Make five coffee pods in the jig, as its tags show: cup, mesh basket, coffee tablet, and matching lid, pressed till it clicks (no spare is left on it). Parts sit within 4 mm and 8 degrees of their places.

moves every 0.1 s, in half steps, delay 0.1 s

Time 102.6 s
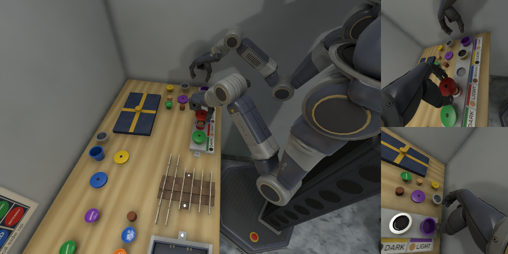C551 R513625429499600501409499542054t515512624i524581626m506581625r490540566l479539560e602613400 L516625367499600501555502416050t515486624i524421626m506421625r490458558l478459553e568619295

R429520515500504502500
R463514509
R490506503
hold
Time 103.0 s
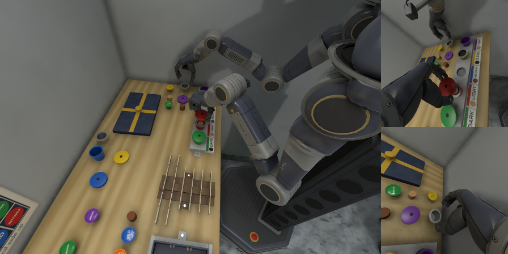C551 R497629432499600500411499545054t515512624i524581626m506581625r490540566l479539560e592608404 L516625367499600501555501416050t515486624i524421626m506421625r490458558l478459553e568619295

hold
hold
hold
hold
hold
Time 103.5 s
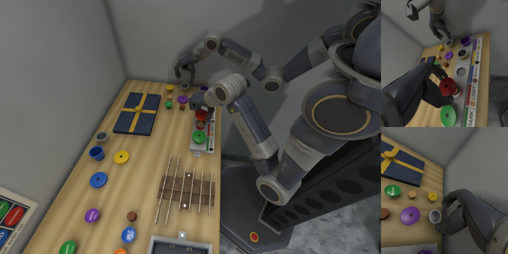C551 R497629432498600501411498545054t515512624i524581626m506581625r490540566l479539560e592608404 L516625367499600501555501416050t515486624i524421626m506421625r490458558l478459553e568619295

L502500498
hold
L502500500
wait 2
R502506500 L505514495507500505500
R502516500 L507530489513502510500
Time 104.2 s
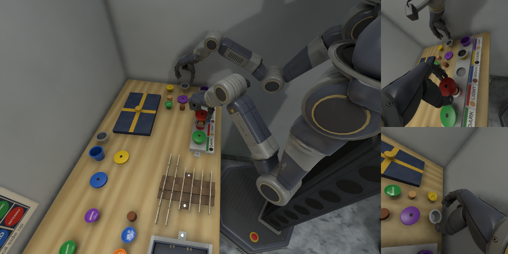C551 R497629432498600500411498545054t515512624i524581626m506581625r490540566l479539560e592608404 L516625367499600501555501416050t515486624i524421626m506421625r490458558l478459553e568619295

R504526499 L509536489515502510500
R502534498 L507534493515500510500i499504499m500502500r500499499
R500538500 L502528496
R500538500 L500518500
